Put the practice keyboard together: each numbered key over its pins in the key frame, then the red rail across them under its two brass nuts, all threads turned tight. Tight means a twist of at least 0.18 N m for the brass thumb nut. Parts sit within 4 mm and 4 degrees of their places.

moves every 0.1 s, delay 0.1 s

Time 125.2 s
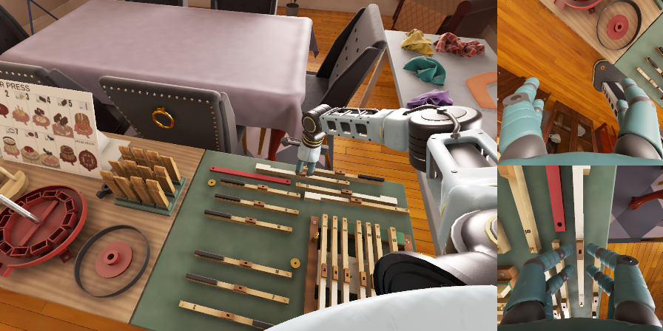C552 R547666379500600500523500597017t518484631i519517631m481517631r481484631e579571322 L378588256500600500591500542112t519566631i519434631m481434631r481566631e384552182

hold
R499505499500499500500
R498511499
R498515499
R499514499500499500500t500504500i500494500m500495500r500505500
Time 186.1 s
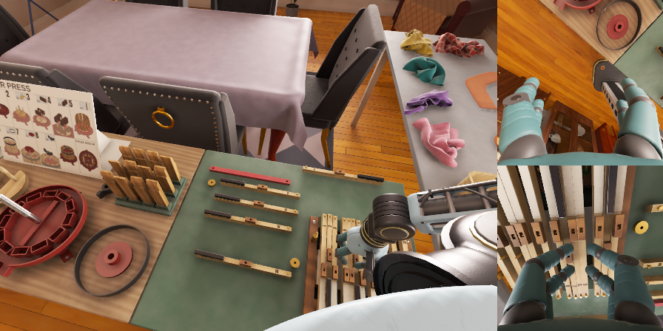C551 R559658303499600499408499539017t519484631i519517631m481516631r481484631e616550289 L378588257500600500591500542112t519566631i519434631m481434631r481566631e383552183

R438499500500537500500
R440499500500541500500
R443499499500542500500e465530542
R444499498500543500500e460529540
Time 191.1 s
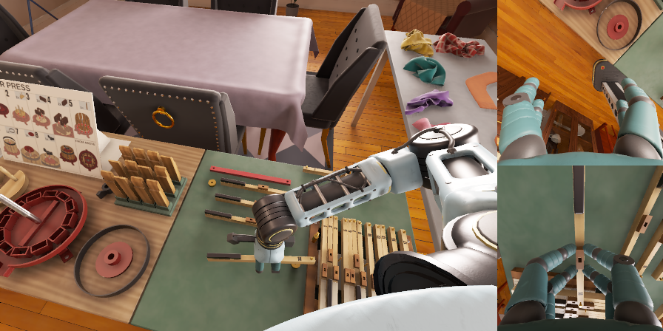C552 R517654301499600501493499600007t519488630i519511630m481511631r481489631e591572315 L378588256500600500591500542112t519566631i519434631m481434631r481566631e384552182

R569500495500463499500i500491497
R567500495500463499500r500508497
R567500495500463499500
R566500495500462499500
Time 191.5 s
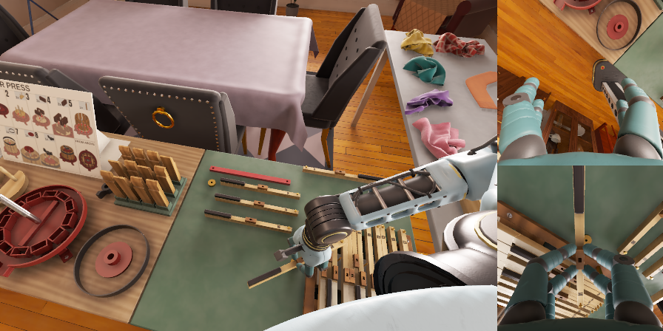C552 R540654300499600500451499587007t519488630i519511631m481510631r481489630e609559300 L378588256500600500591500542112t519566631i519434631m481434631r481566631e383552183

R567500495500462499500
R568500495500463499500
R569500495500465499500
R567499495500468499500
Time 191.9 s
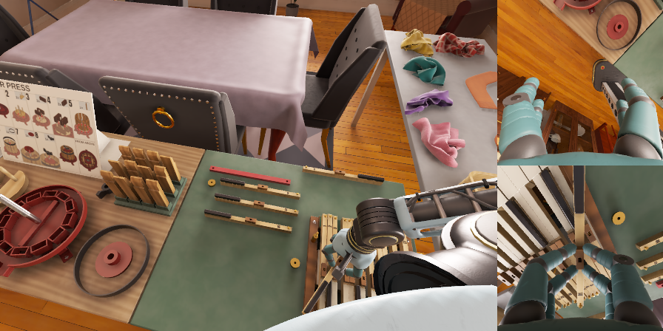C552 R566654299500600500416500554007t519488630i519511631m481510631r481489630e618545283 L378588257500600500591500542112t519566631i519434631m481434631r481566631e383552183

R563499496500472500500e503466466
R556500497500478500500
R549501497500483500500
R539501498500489499500
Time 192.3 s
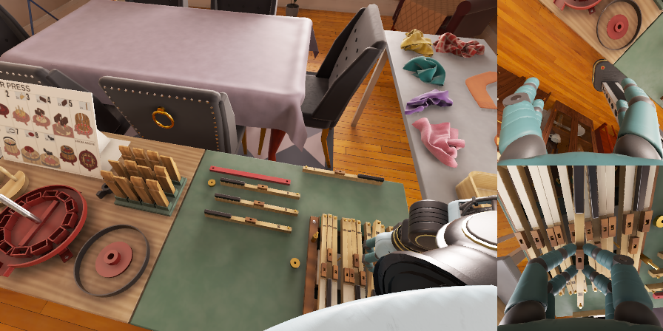C552 R584654298499600500405499530007t519488630i519511631m481510631r481489630e618535273 L378588257500600500591500542112t519566631i519434631m481434631r481566631e383552183

R531501498500493499500
R521502499t500505499i500492497m500493498r500506498
R513503499t500504498i500493497m500495498r500505498
hold
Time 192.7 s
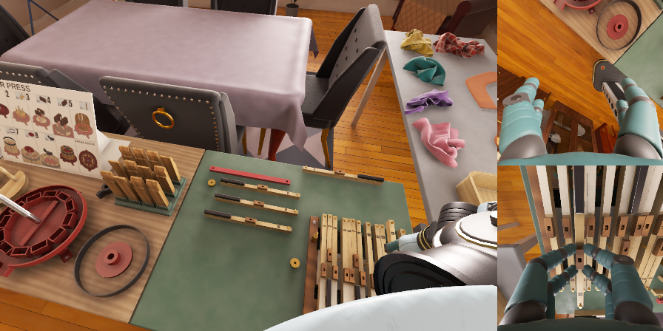C552 R595655297500600500402500522007t519488631i519511631m481510631r481489631e617532273 L378588257500600500591500542112t519566631i519434631m481434631r481566631e383552183

hold
Rt500504499
hold
hold
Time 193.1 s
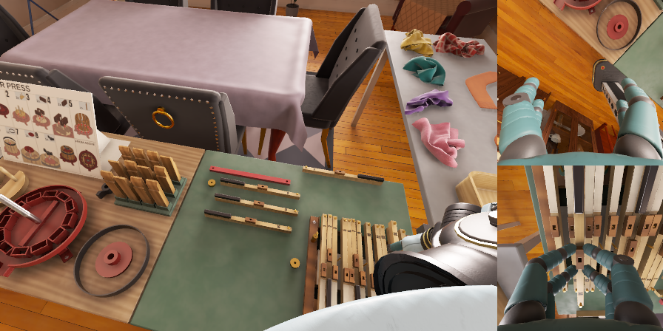C552 R595656297500600500402500522008t519487631i519511631m481510631r481489631e618532273 L378588257500600500591500542112t519566631i519434631m481434631r481566631e383552183

hold
hold
R500500499
R499500499
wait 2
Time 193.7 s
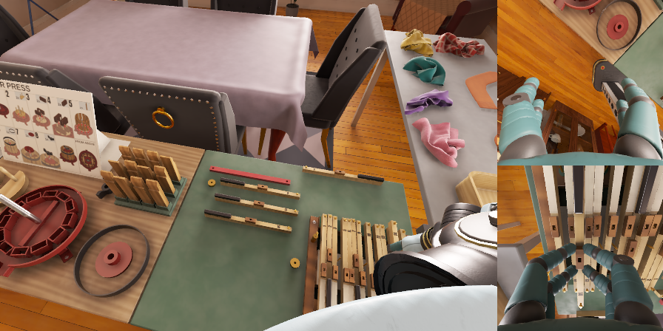C552 R595656297500600500402500522007t519488631i519511631m481510631r481489631e618532273 L378588257500600500591500542112t519566631i519434631m481434631r481566631e383552183

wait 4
R501500500
R501501502500499501500
hold
R500502501
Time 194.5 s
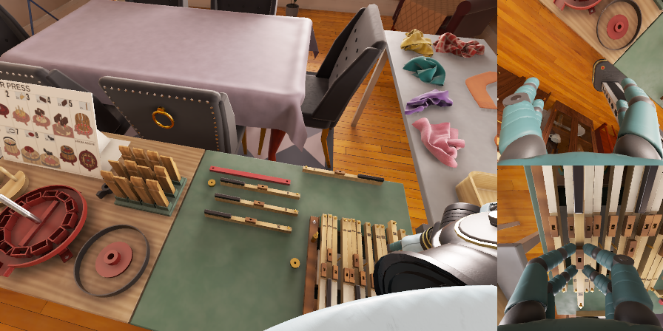C552 R595656298499600500402499521007t519488631i519511631m481510631r481489631e617532274 L378588257500600500591500542112t519566631i519434631m481434631r481566631e383552183

R500503499
R500505499
R500505499
R500505500
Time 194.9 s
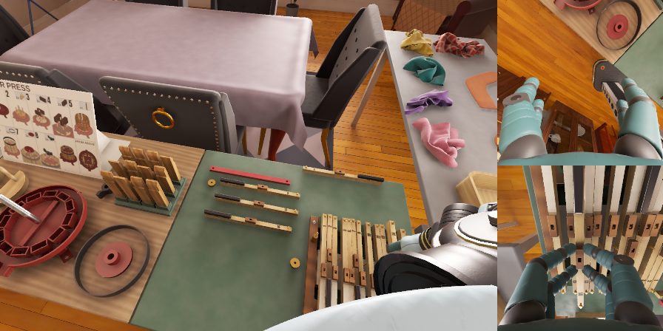C552 R595658298499600500402499521007t519488631i519511631m481510631r481489631e618533274 L378588257500600500591500542112t519566631i519434631m481434631r481566631e383552183

hold
hold
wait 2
R500503499500501500500t499505498i501494497m501495498r501505498
R500506499
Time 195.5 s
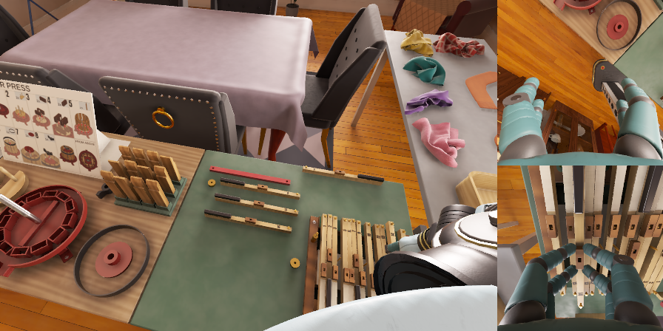C552 R595658298499600500402499521007t519488631i519511631m481510631r481489631e618534275 L378588257500600500591500542112t519566631i519434631m481434631r481566631e383552183

R500507500499500499500
R500506500
R500506501i501492497m501495498r501505498
R501507501500500500500
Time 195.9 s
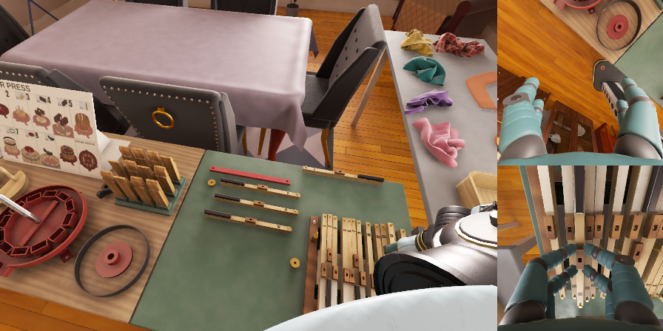C552 R595661298500600499402500521007t518488630i519512630m481510631r481489630e618536277 L378588257500600500591500542112t519566631i519434631m481434631r481566631e383552183

R501506501
R500505499
R499502498
R500501497
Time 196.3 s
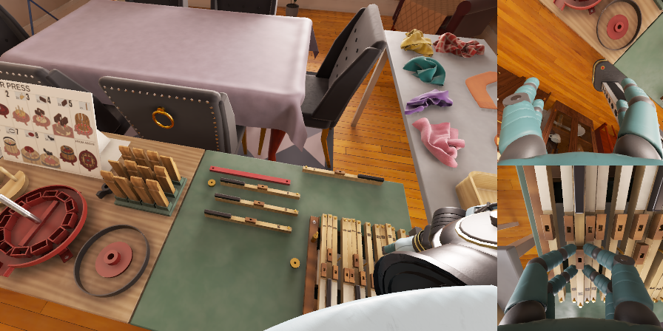C552 R595663298500600499402500521007t518488630i519512630m481510631r481489630e618538278 L378588257500600500591500542112t519566631i519434631m481434631r481566631e383552183

R500501498
R500502500
R500503501
R501504501
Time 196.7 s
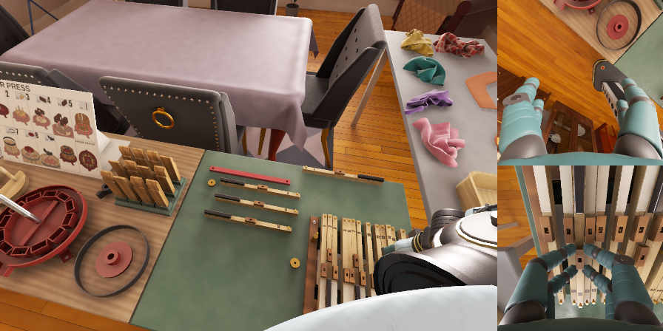C552 R595663298500600499402500521007t518488630i519512630m481510631r481489630e618538279 L378588257500600500591500542112t519566631i519434631m481434631r481566631e383552183

R501505500
hold
R500502499
Rt500505498m501494498
